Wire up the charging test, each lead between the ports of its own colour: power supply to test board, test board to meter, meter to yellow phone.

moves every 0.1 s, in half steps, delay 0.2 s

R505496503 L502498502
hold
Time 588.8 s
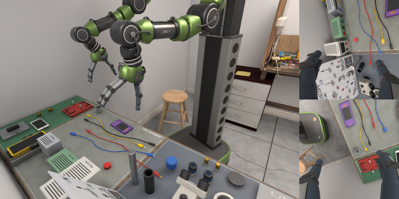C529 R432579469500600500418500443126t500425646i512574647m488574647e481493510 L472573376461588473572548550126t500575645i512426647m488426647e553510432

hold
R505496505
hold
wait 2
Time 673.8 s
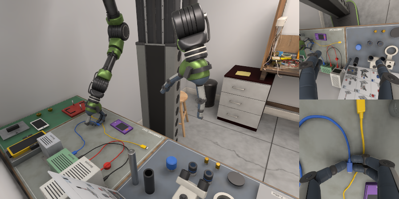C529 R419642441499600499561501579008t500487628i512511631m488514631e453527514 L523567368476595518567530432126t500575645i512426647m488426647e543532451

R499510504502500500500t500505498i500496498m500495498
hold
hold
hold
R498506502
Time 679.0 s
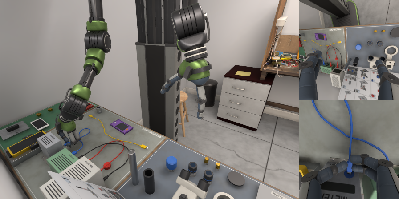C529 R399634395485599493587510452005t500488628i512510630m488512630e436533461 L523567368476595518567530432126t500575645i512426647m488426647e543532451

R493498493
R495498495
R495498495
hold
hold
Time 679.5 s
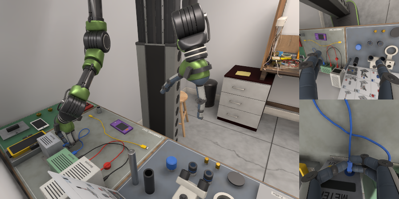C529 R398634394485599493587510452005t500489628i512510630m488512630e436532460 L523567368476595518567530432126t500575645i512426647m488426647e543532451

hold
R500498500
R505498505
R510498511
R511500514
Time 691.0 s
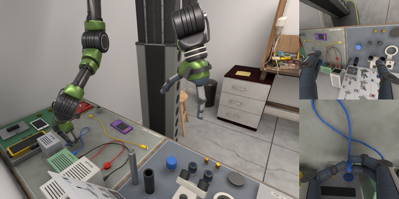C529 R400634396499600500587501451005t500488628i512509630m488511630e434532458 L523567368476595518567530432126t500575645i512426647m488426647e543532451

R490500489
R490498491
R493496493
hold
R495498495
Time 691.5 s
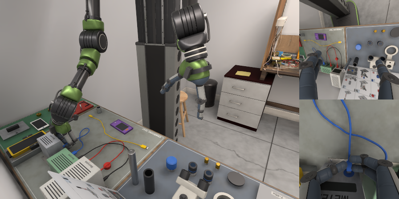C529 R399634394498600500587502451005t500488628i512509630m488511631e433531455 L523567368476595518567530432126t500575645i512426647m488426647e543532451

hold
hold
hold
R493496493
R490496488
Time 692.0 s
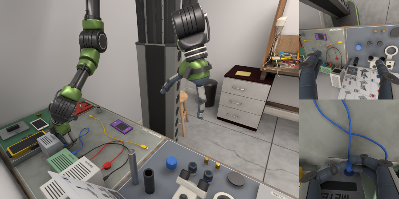C529 R398634394498600500587502451005t500488628i512509629m488511631e433531454 L523567368476595518567530432126t500575645i512426647m488426647e543532451

R487494484
R485494482
R482494479
R480494477
Rm500494497
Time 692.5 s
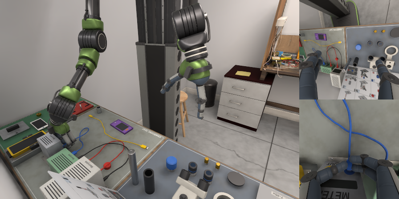C529 R398634393498600501587502451005t500489627i512509629m488512631e432530453 L523567368475595518567530432126t500575645i512426647m488426647e543532451

hold
R485494482i500495498
hold
Rt500501500
hold
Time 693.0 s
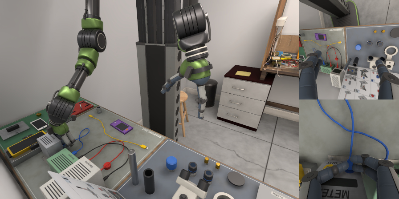C529 R397634392498600501587502451004t500490626i512511631m488513631e432530451 L524567368475595518566530432126t500575645i512426647m488426647e543532451

R487494486i500495498m500494497
R492496491t500496502i500500499m500498498
R497496496t500492503i500505499m500503499
R502498502500500500500t500491503i500506499m500505499
R505500503t500492502i500506500m500505499
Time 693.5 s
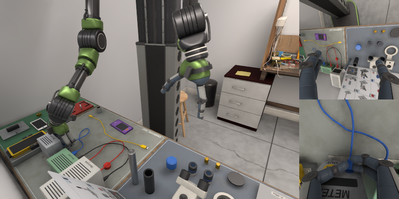C529 R397633392498600500587502451006t500489627i512512631m488513631e432530452 L524567368475595518566530432126t500575645i512426647m488426647e543532451

R505500505t500494501i500505500m500503500
Ri500502500m500501500
hold
Ri500499500
Rt500501500
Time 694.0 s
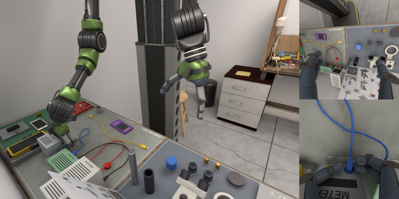C529 R397634393498600501587502451022t500479630i512518630m488518630e432530453 L523567368476595518567530432126t500575645i512426647m488426647e543532451

Rt500502500
hold
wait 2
R505480505
R513464508500496500500
R536448508500484500500
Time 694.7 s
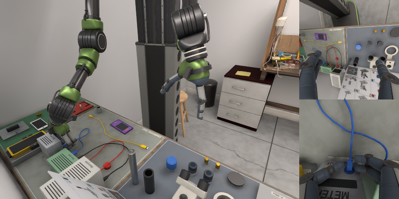C529 R398634393498600501587502451020t500481630i512518630m488518630e433530453 L523567368476595518567530432126t500575645i512426647m488426647e543532451

R560442506500472498500t500497500i500503500m500503500
R578446505500460498500
R588454504500454498500
R592470503500452500500
R594480503500452500500
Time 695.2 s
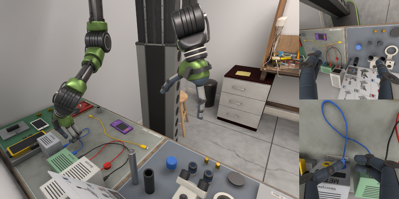C529 R406624394498600500593502463024t500479630i512519630m488520631e437533464 L523567368476595518567530432126t500575645i512426647m488426647e543532451

R594490503500452498500
R594496503500452498500
R594498503500452498500
R594498503500452498500
R594498503500452498500
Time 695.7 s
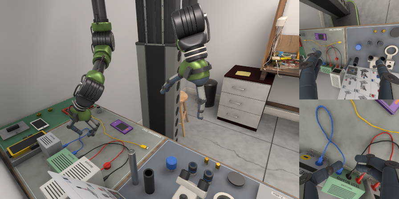C529 R427620394498600500600502500026t500478630i512520630m488521631e440534475 L523567368476595518567530432126t500575645i512426647m488426647e543532451

R594500503500450498500
R594500503500450498500
R594500503500452498500
R594498503500452498500
R594500503502452498500
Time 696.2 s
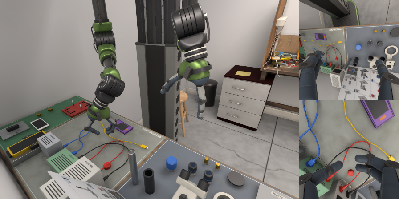C529 R447620394498600500594502535026t500478630i512521630m488521631e440535478 L523567368476595518567530432126t500575645i512426647m488426647e543532451

R594502503502452498500
R592504503502452498500
R592508503500452498500
R592514503500452498500
R589520501500452498500
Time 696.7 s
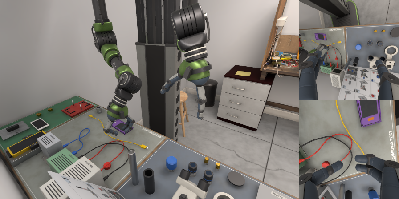C529 R466620395499600500576501565026t500478630i512521630m488521631e442534477 L523567368476595518567530432126t500575645i512426647m488426647e543532451

R584524502502456498500
R567522503500464498500
R549516504500474498500
R529510501
R512504502
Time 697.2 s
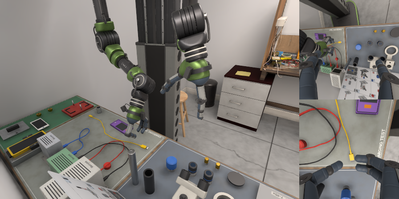C529 R482624395500600500554500584026t500478630i512521630m488521631e445534473 L523567368476595518567530432126t500575645i512426647m488426647e543532451

hold
hold
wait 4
R498498502
hold
hold
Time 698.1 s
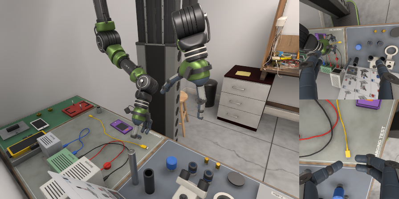C529 R486626395500600500549500587026t500478630i512521630m488521631e446534473 L523567368476595518567530432126t500575645i512426647m488426647e543532451

R498500502
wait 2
R498514500t500502499i500499500m500499500
R498530498t500504498i500498499m500497499
R495554497t500502499i500499500m500499500
R495570495t500503499i500498499m500498499
R495574497t500499501i500500501m500500501
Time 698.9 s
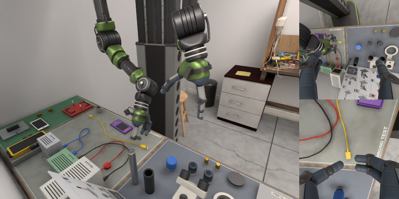C529 R485629395500600500549500587022t500480628i512519630m488519630e447534472 L523567368476595518567530432126t500575645i512426647m488426647e543532451

R496564499
R498546500
R498530502
R500516502500500500500
hold
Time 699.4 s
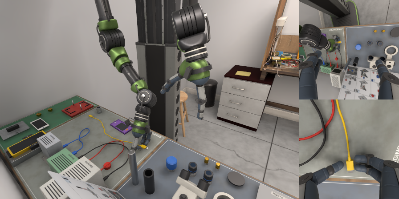C529 R485642394500600500549500587022t500480629i512519631m488519631e452532464 L523567368476595518567530432126t500575645i512426647m488426647e543532451

Rt500503501i500495500m500495500
hold
Ri500495500m500495500
Rt500503502i500496501m500495501
Ri500496501
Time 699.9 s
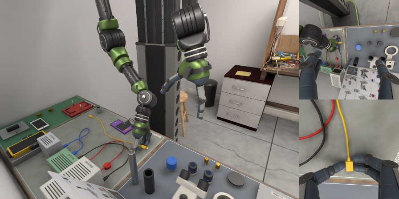C529 R485642394500600500548500587014t500483627i512515630m488515630e453532462 L523567368476595518567530432126t500575645i512426647m488426647e543532451

Rt500498501i500501500m500501500
Rt500499500i500500499m500499499
Rt500502498i500498498m500498498
Rt500504499m500497499
hold
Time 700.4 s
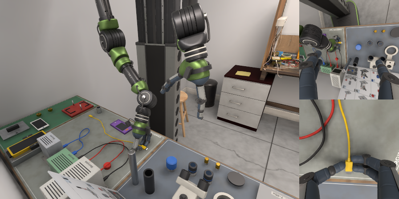C529 R485642394500600500548500587012t500484627i512513629m488513629e453532462 L523567368476595518567530432126t500575645i512426647m488426647e543532451

hold
Ri500498500
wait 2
R497504505
R497500505
R497498505
R497494505
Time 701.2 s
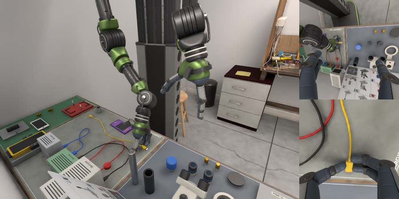C529 R485643394500600500548500588010t500485626i512511629m488513629e453532462 L523567368476595518567530432126t500575645i512426647m488426647e543532451

R497490505
R497480505t500503499i500498499m500496499
R491462508t500502500i500499500m500497499
R484442511500502500500
R467422512500514500500
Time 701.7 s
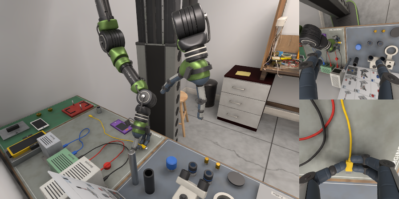C529 R484640394500600500548500588009t500486627i512511629m488513630e451533465 L523567368476595518567530432126t500575645i512426647m488426647e543532451

R451412512500526500500
R441408510500538500500t500503499i500498499m500496499
R437412509500544500500i500497499
R437414509500548502500t500504498m500495498
R437418509500548502500i500497499
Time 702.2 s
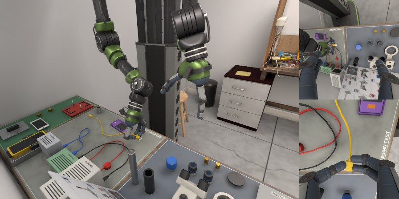C529 R476624396500600500561500579010t500485628i512511630m488513630e442534477 L523567368475595518567530432126t500575645i512426647m488426647e543532451

R435424509500548502500t500505498m500495498
R430432508500548500500
R425444511500548500500
R421458511500548502500i500497498
R414476516500548502500
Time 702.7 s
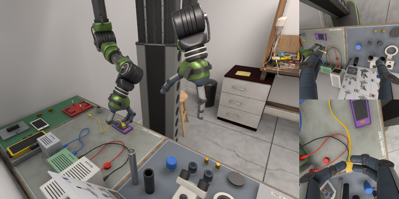C529 R462608397501600500584500554009t500486628i512511630m488513631e439535482 L523567368475595518567530432126t500575645i512426647m488426647e543532451

R408490517500548502500
R402508518500548500500
R396522521500548502500
R391536524500548502500
R387546525500548502500
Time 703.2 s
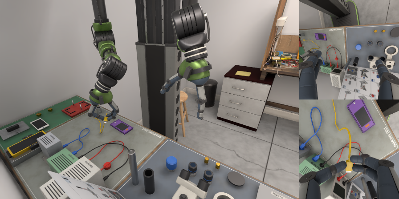C529 R443605399501600500598499521008t500486628i512511630m488513631e439534486 L523567368476595518567530432126t500575645i512426647m488426647e543532451

R385552525500548502500
R385554525498548502500
R385554527498548502500
R383554526498548502500
R384554523498548502500
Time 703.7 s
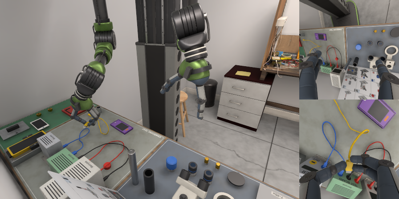C529 R422614404501600500599499490008t500486628i512511630m488513631e440534485 L523567368476595518567530432126t500575645i512426647m488426647e543532451

R388556521500544502500
R406558506500534502500
R426558492500524502500
R450550482
R468540481
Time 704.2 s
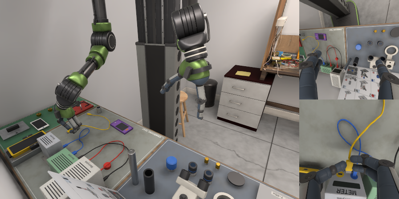C529 R397627407500600500590500457008t500486628i512511630m488513631e437534472 L523567368476595518567530432126t500575645i512426647m488426647e543532451

R484524487
hold
R500502500
hold
hold
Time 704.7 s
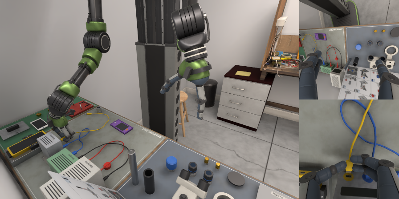C529 R391634404500600500589500454008t500486628i512511630m488513631e434533465 L523567368476595518567530432126t500575645i512426647m488426647e543532451

hold
hold
R500500500496500501500
R500500498494500499500
R500502498494500499500
R497502496494500499500
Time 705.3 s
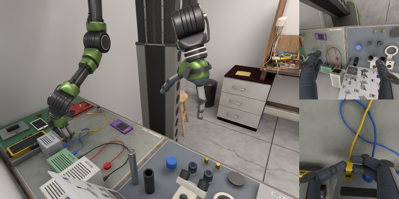C529 R391634404499600499589500454008t500486628i512511630m488513631e434533465 L523567368476595518567530432126t500575645i512426647m488426647e543532451

R495502495
R492500491
R490498489498500500500
R490498489
R492498491
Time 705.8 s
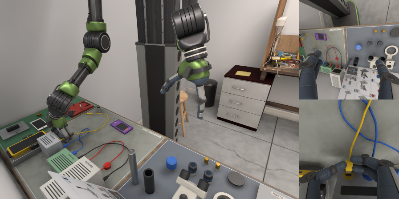C529 R390634402500600495589498454008t500486628i512511630m488513631e433533465 L523567368476595518567530432126t500575645i512426647m488426647e543532451

R492498491
Rt500503499i500497499
Rt500504498
Rm500494497
hold
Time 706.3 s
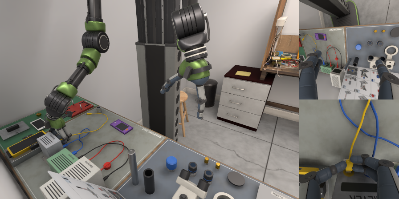C529 R389634401500600495589498454008t500486628i512511630m488513631e433533463 L523567368476595518567530432126t500575645i512426647m488426647e543532451

hold
R495498493
R490496489
R487496484
R485494482
R485494480
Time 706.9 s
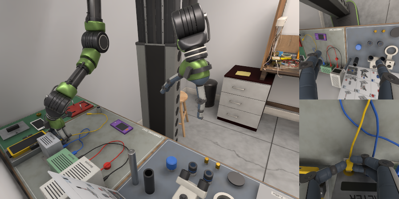C529 R388634401500600496589498454008t500486628i512511630m488513631e432532462 L523567368476595518567530432126t500575645i512426647m488426647e543532451

R485494482
R485494482
hold
hold
hold
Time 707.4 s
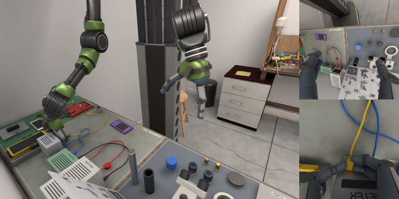C529 R388634400500600496589498454008t500487628i512511630m488514631e431532461 L523567368475595518566530432126t500575645i512426647m488426647e543532451

hold
R492496487t500502499i500497498m500494497
R495496495t500498500i500501499m500499498
R500498500500500500500t500494501i500506500m500504499
R503498504t500493502i500508501m500505500
R503500504t500494502i500508501m500505500
R505500505i500506501m500503500
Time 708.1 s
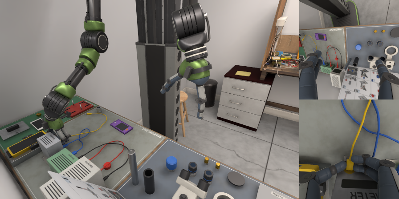C529 R388634400500600496589498454014t500484628i512514630m488516631e432532461 L523567368476595518567530432126t500575645i512426647m488426647e543532451

Ri500502500
hold
Ri500499500
hold
hold
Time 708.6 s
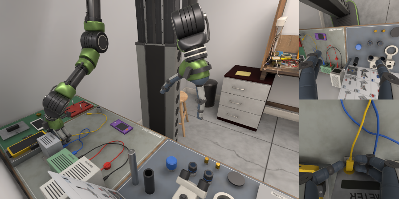C529 R388634400500600496589498454023t500479630i512521631m488519630e432532462 L523567368476595518567530432126t500575645i512426647m488426647e543532451

R503482506
R504464513500504500500
R510444537500514500500
R513436563500526500500
R516442584502536500500
